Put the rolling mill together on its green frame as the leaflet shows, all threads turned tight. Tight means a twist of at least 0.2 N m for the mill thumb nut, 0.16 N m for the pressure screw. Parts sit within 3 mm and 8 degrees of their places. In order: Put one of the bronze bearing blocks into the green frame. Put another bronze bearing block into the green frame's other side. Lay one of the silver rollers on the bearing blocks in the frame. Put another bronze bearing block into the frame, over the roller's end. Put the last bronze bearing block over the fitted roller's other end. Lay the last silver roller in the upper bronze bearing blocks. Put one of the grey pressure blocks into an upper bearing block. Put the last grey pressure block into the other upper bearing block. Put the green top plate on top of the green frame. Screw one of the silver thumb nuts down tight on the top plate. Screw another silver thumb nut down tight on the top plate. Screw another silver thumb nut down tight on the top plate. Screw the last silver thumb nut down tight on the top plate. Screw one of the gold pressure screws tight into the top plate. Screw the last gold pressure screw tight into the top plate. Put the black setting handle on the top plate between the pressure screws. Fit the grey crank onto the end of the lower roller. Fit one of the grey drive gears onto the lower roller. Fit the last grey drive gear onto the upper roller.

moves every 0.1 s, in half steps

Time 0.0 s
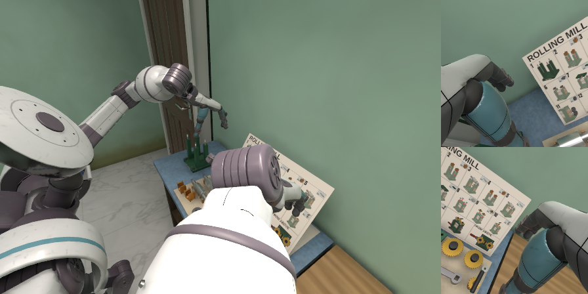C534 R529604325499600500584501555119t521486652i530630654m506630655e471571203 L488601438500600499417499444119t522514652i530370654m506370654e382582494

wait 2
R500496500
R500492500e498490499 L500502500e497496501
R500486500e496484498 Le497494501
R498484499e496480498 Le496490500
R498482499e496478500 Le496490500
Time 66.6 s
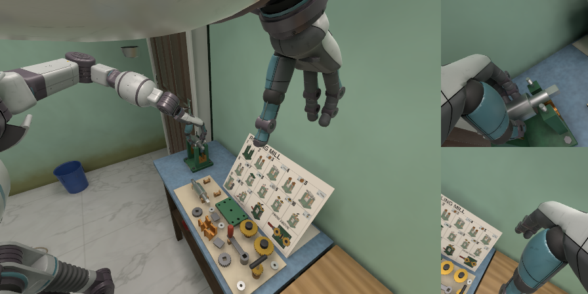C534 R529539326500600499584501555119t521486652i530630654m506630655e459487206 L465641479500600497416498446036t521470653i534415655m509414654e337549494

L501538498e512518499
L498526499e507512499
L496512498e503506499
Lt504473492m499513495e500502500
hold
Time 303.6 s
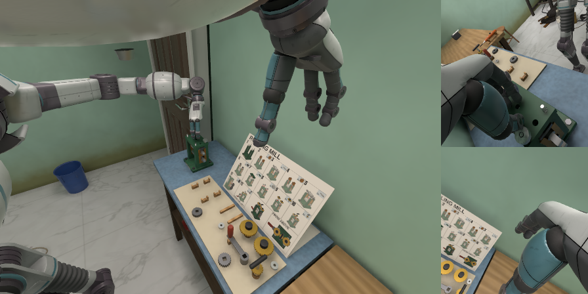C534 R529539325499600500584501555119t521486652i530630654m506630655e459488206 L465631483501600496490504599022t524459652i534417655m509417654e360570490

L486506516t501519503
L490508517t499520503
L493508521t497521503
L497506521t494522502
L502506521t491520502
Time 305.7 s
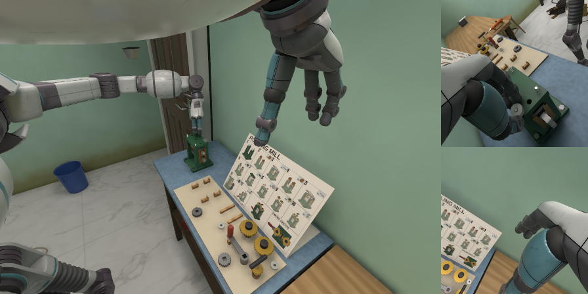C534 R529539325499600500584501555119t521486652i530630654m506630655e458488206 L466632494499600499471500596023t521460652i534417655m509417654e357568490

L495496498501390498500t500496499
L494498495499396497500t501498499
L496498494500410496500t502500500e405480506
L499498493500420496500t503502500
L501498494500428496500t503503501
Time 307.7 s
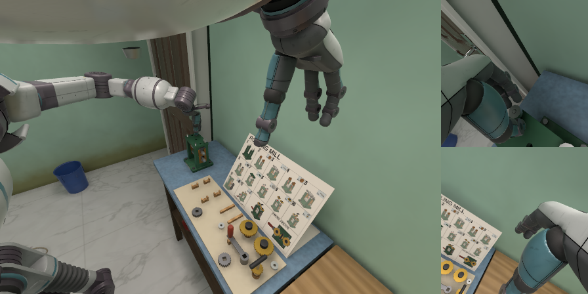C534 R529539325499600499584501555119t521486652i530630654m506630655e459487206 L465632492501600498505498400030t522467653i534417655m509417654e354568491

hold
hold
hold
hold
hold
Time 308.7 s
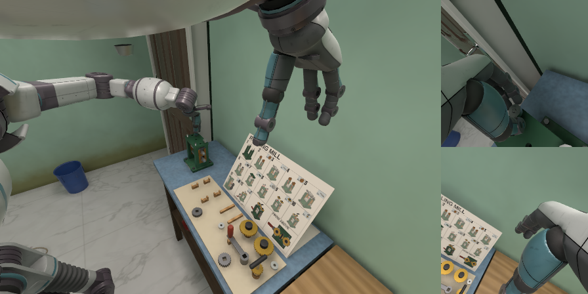C534 R529538325500600500584501555119t521486652i530630654m506630655e458488206 L465633493500600499506499400023t522464653i534421655m509421654e355569491

L500502500500532500500t500497500i500505500m500505500
L499500502500562500500i500506500m500499500
L497500501500580500500t499500501i500500499m500499500e420480512
L496500500498584499500t500492498i499505498m500505498
L496500500498584499500t500481494i498510496m499511496
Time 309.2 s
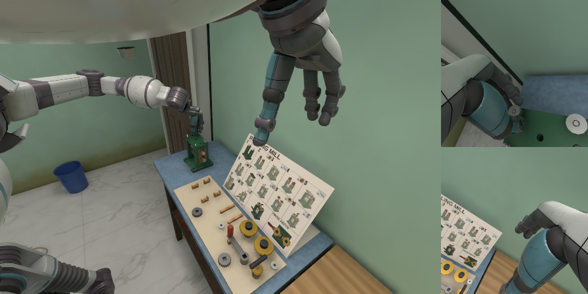C534 R529538325499600500584501555119t521486652i530630654m506630655e459488206 L465633493499600499458499409019t522462653i534424654m509422655e342566493

L497500501499584497500t502474490i497515495m499514494e422482502
L497500501499584497500t501476491
L497498503497582497500t501476491m499513494
L498500504497580497500e460482502
L498498504497576497500m500513495
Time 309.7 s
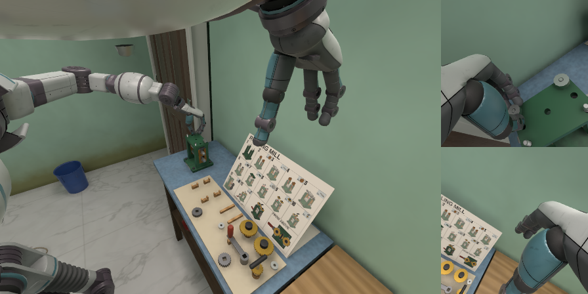C534 R529538325499600500584501555119t521486652i530630654m506630655e458488206 L464633493499600500409499458015t523459652i533425654m508424654e328562493

L498498504499572497500e488482501
L499498502498568499500t498476491i498517494m500511496
L500500500498562499500
L500500496500480500500t494476491i499521493m499508497
hold
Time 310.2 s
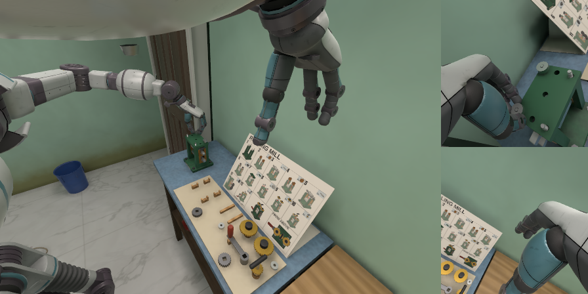C534 R529539326499600499584501555119t521486652i530630654m506630655e459488206 L464633494500600500400500501015t525460652i532420656m508431652e327560493

Li499523492m500503499
hold
hold
L500500500500500500500
hold
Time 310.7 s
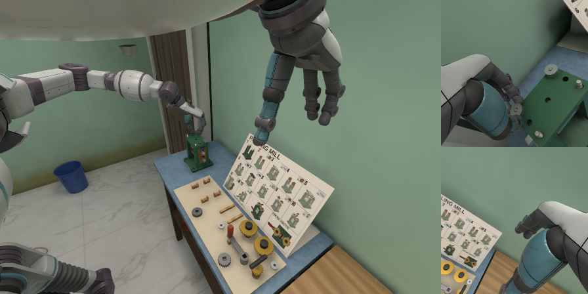C534 R529538325499600499584501555119t521486652i530630654m506630655e459488206 L464633494500600501402501482014t520460652i535422656m508428653e326559493

hold
hold
Lt501484495i498513496m500504499
Lt500496499i499503499m500501500
Lt500501500i500499500m500499500
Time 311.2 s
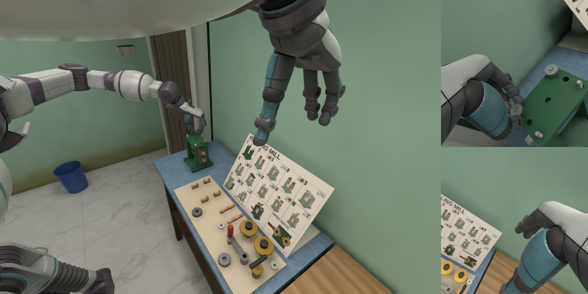C534 R529538325499600500584501555119t521486652i530630654m506630655e459488206 L464633494501600501402501482016t520461652i535422656m508428653e326559493

hold
Lt500500499i500499500m500499500
Lt500501500i500499500m500499500
Lt500503500i500496500m500496500
Lt501508500i499493499m500489500
Lt501509501i499495499m500488501
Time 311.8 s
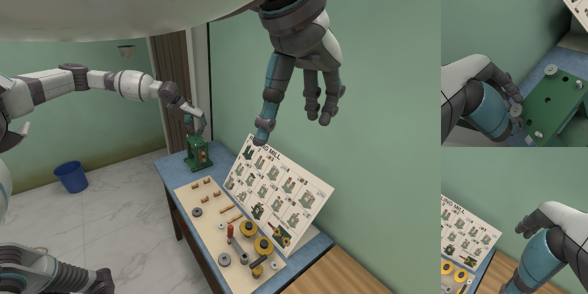C534 R529538325499600500584501555119t521486652i530630654m506630655e459488206 L464633494500600501402501483025t520465652i535417655m508422653e326559493

Li499498499m501493501
Lt501502501i500501500
Lt501501501
hold
hold
L502498496497474501500t501499500i500501500e503512499
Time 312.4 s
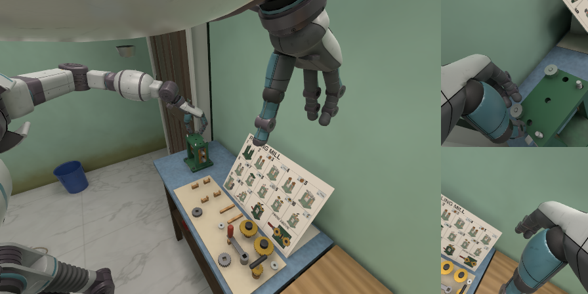C534 R529538325499600500584501555119t521486652i530630654m506630655e459488206 L464633494500600501402500483035t521470654i534416655m509415654e326559493

L501494494496446500500t500497499i500502499
L502492490497428501500t500493498i499504499m500502499
L502492495500418500500t500491498i499504499m499504499
L503496497502412501500t500500501i500499500m500501500e555510500
L503500499502404501500t500501501i500499501
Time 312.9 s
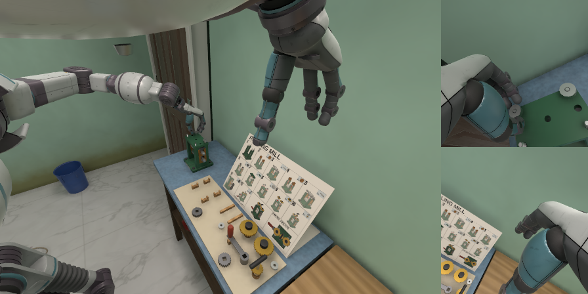C534 R529538325500600499584501555119t521486652i530630654m506630655e459488206 L464632492500600497428498431024t522463652i533419654m509418653e332563493

L504500500503398503500t500504501i501497501
L503502499503394503500e606518493
L504500500503396503500i500499500
L503500499505426504500
L503504499503466503500
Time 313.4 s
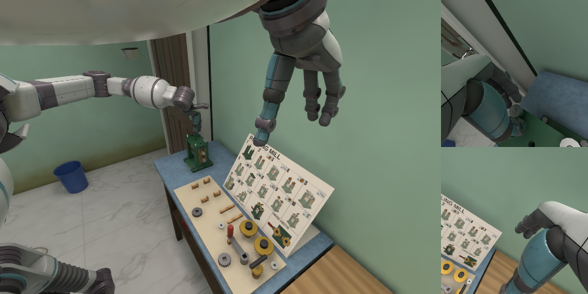C534 R529539325499600499584501555119t521486652i530630654m506630655e459488206 L465632492501600498502498400030t522467653i534417655m509417654e353568491

hold
L497502501
hold
hold
hold
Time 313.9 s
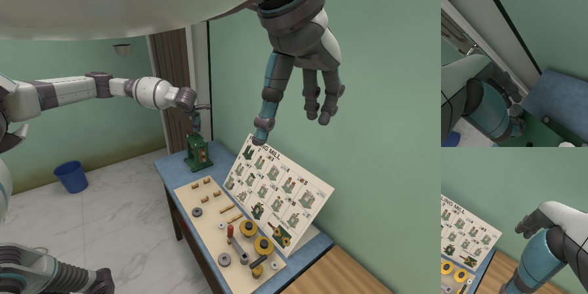C534 R529538325500600500584501555119t521486652i530630654m506630655e459488206 L465633492500600498505498400030t521467653i534417655m509417654e354568491

hold
L499500502t500499500i500502500
L497498503t500496500i500505500m500504501
Lt500495500i500506500
L499500502500502500500i500506500m500505500
